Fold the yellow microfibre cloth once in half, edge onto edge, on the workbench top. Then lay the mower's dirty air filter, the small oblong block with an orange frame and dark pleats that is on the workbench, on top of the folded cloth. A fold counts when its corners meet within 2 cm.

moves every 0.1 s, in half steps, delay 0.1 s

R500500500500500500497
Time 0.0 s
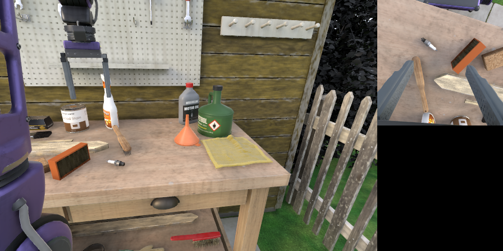C522 R431534381501600500406500467080e450465296

R521506504503500501500
R555516512505502501495
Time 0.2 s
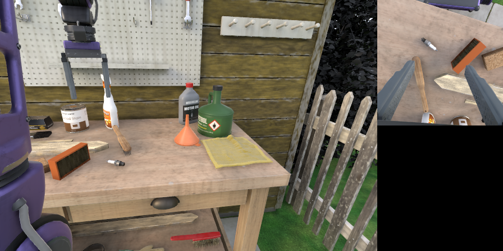C522 R431534381500600500406500467077e450465296

R587524521508502502500
R606528526508504502495
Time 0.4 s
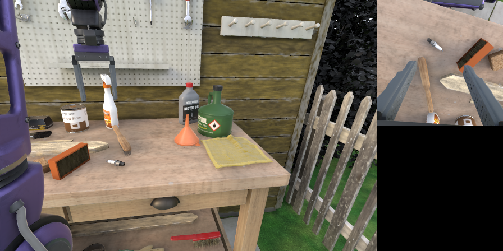C522 R438536383500600502405500468072e451465295

R613530527510504501500
R616532528511504503496
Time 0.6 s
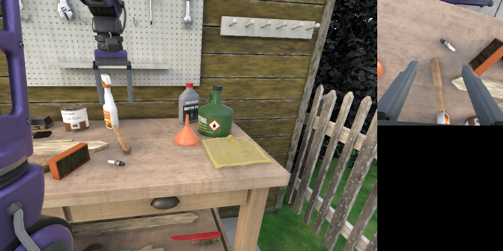C522 R450539386499600505405500469067e452465295

R616532528511504503500
R618532528511504503495
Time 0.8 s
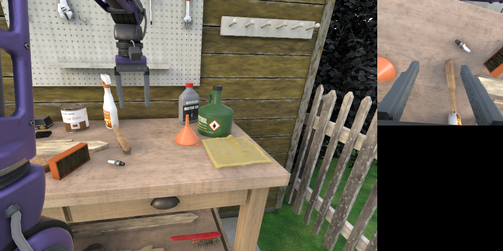C522 R462542389497600509405500470063e454465296

R616532528511502503500
R617532527512502500496
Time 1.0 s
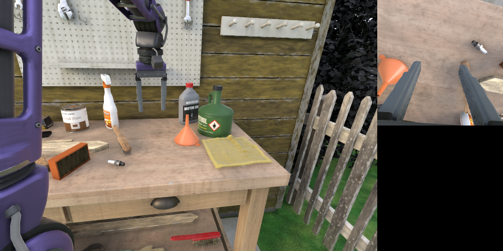C522 R475546392496599513404500471058e457466299

R616532528512504500500
R616530528511504503495
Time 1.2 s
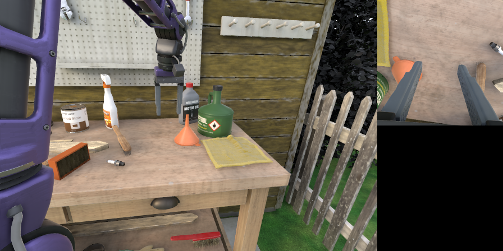C522 R487549394496598517404501472054e460467302

R618532528511504503500
R616532528513504502495
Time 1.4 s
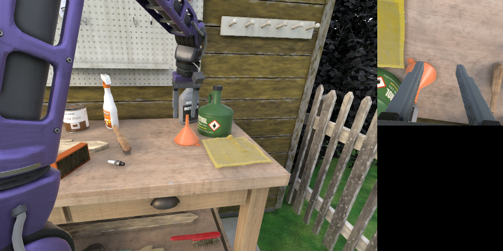C522 R500553397494598521404500474049e465469306

R616532528512504500500
R617532527510504501496
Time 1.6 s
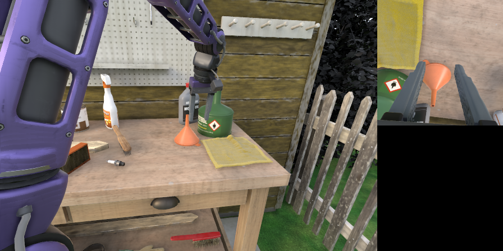C522 R512556400494597525403500475044e470472311

R616532528511504503500
R616532528511504503494
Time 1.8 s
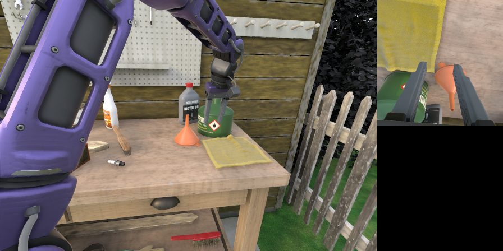C522 R525560403493596529403500476040e477476316

R614532529513504502500
R616532528513504502496
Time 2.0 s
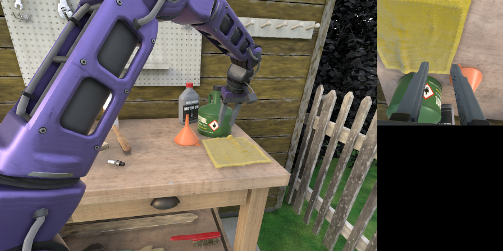C522 R537563406492594533403500478034e485481320

R604532527513504502500
R587534530511504503500
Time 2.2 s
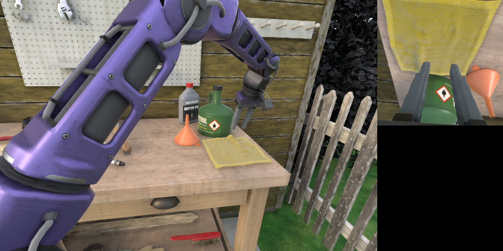C522 R549566409492593537402500479030e493487323

R571538530508502502500
R560542532504502500500
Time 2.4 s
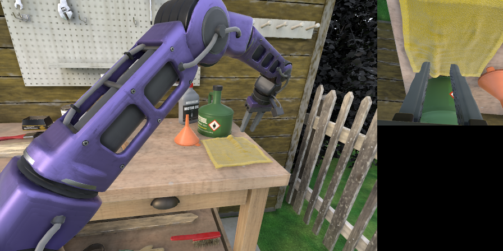C522 R558570413491591540402499480030e500495326

R551546535
R544552539
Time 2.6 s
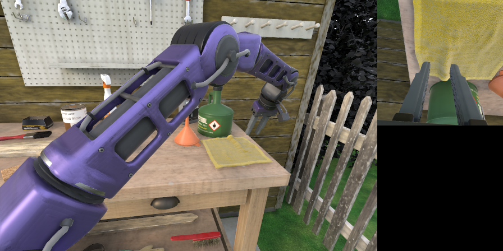C522 R564575416491591541402499480030e506503329

R535550535
R525544532
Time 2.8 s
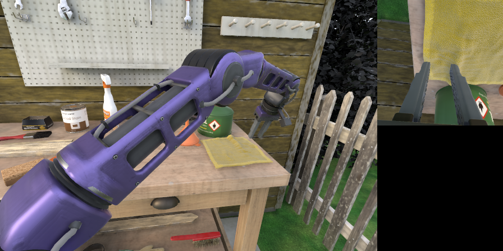C522 R569581420491591541402500480030e510512333

R515526521
R506512510
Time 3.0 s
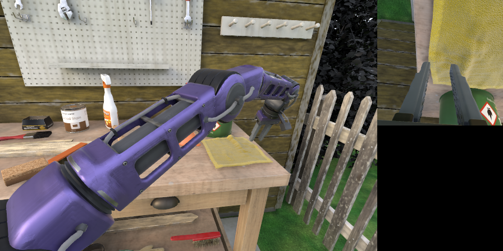C522 R571585423491591541402500480030e512520336

hold
hold
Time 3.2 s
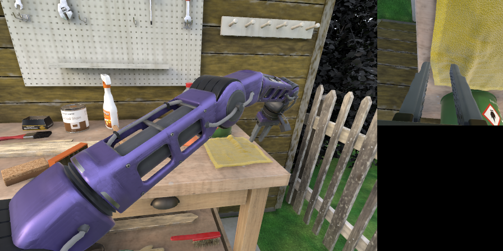C522 R571585424492591541402500480030e513524337

R498504501
R496520505
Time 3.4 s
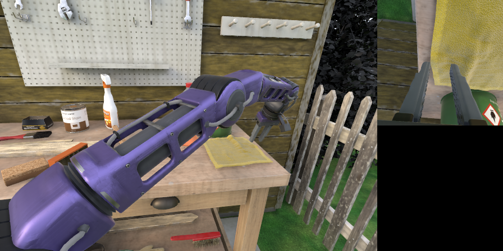C522 R571585424492591541402500481030e513523337

R492536509
R491542512
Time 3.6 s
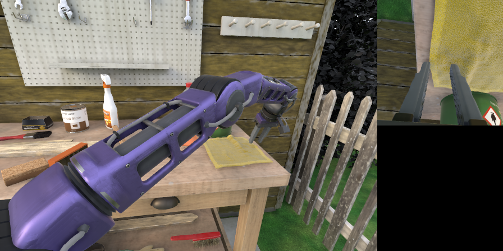C522 R571588425492591541402500481030e513523337

R494534513
R496524509
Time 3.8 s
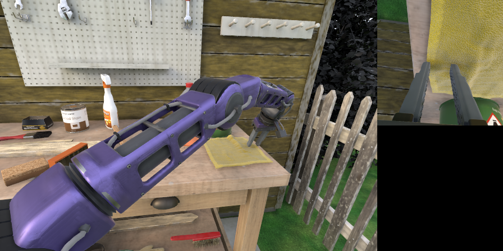C522 R570592426492591541402500481030e513525338

R499514505
R499508503
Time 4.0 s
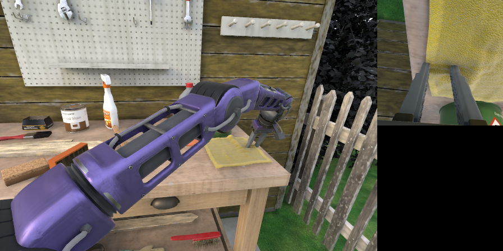C522 R570594427492591541402500481030e513527339

R499508503500498500500
hold
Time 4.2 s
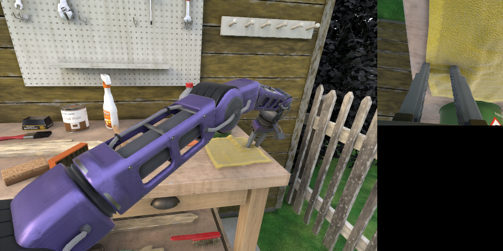C522 R570594427492591542402500480030e513527339

R498510501500500500500
hold
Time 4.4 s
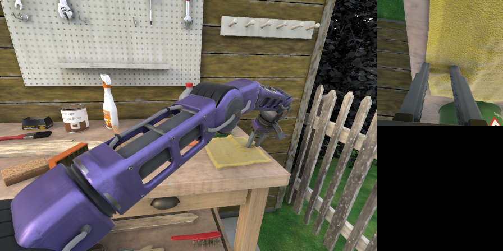C522 R570594427492591542402500480030e513527339

hold
hold
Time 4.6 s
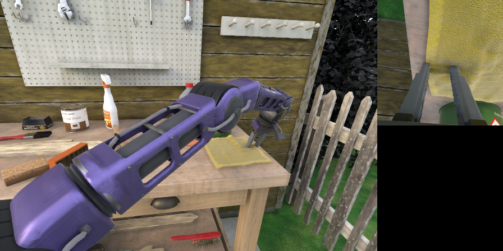C522 R570594427492590542402501480030e513527339

R498508501498500501490
R499510503498500501490
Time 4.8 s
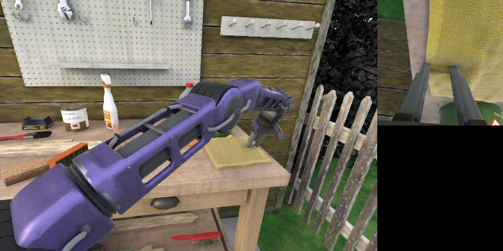C522 R570594427492590542402500480029e513527339

R501510502500500500490
R500510500500500500490
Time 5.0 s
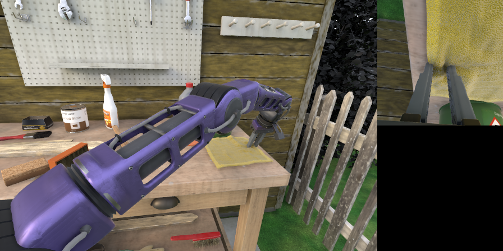C522 R569594427492591542402500480018e513527339

R499510498500500500494
R500510500498500501495
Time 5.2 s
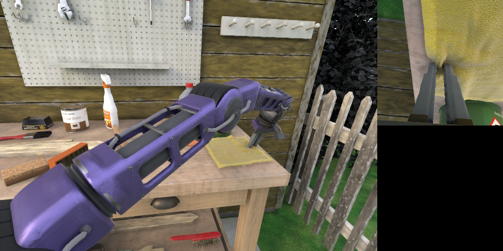C522 R569594427492590542402500480006e513527339

hold
hold
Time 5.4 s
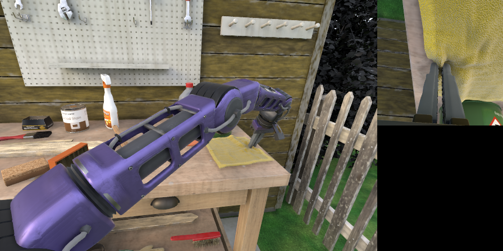C522 R569594427492590542402500480005e513527339

hold
R499510498500500500490
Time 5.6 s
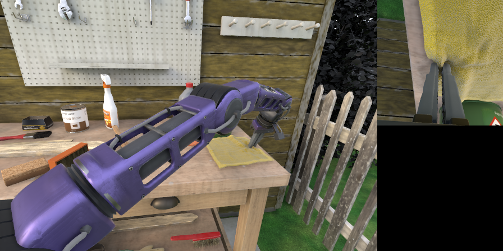C522 R569594427492590542402500480005e513528339

hold
hold
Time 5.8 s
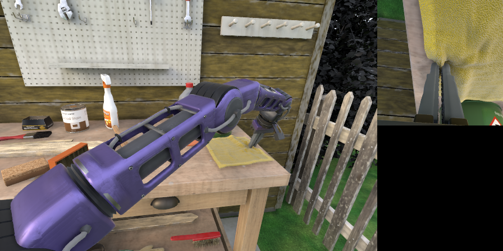C522 R569594427492590542402500480003e513527339

hold
hold
R490486499498500497500
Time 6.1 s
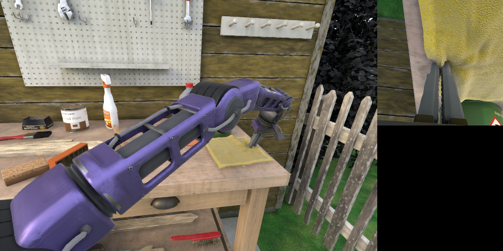C522 R569594427492590543402500480003e513527339

R479468496500500493500
R468448493502500487500
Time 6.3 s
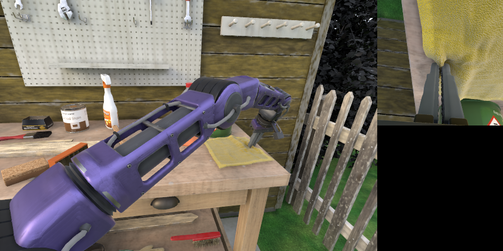C522 R568592427493590542402502480003e512525339

R462438490503500485500
R454432492502500480500
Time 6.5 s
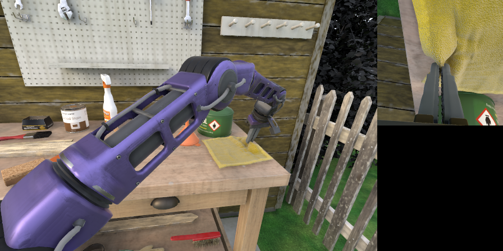C522 R565587426498590543402507480003e508515337

R448438491503500477500
R439454487505500469500
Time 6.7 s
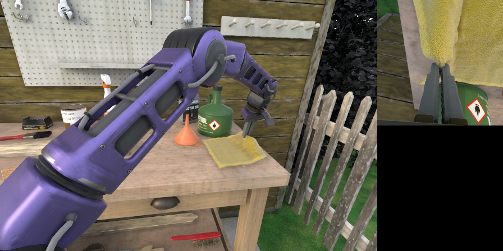C522 R559580426504589545403515480003e502504334

R434476483507500464500
R433508484507500464500
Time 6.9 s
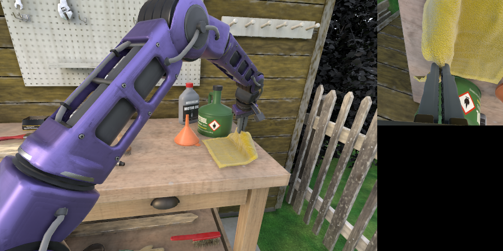C522 R553575424515587547406527481003e493493331

R438536485506498466500
R446550487506498471500
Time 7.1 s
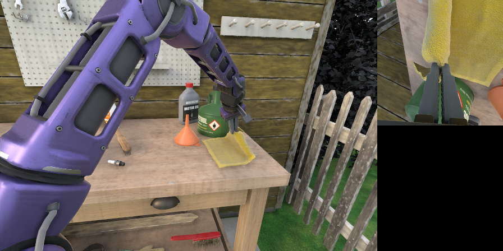C522 R546577422526583549410539482003e484486328

R449548488505500476500
R452542489503500482500
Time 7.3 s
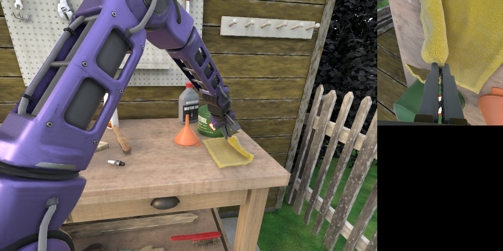C522 R540582421534579551414548482003e478483328

R455532489502500487500
R462526490501500490500
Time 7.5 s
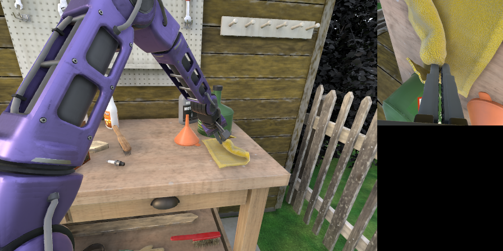C522 R535587420538576552417554482003e472483331

R465522492502500492500
R478514494
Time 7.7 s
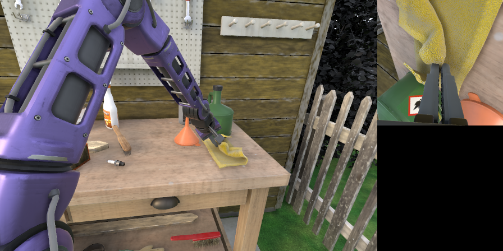C522 R531589419541575553419556483003e467483332

R494504497499500498522
R500498500
